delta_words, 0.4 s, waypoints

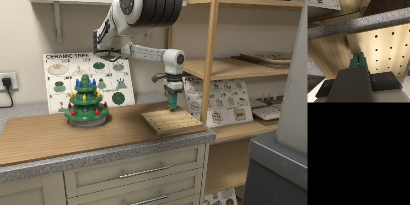R 96 396 1071, 0 100 0, 38 0 -93, 8. Base. Camera 450, 1 34 94, 100 -2 0

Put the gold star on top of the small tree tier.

R left 1 up 13 tipaway 0 close 3 B500500500
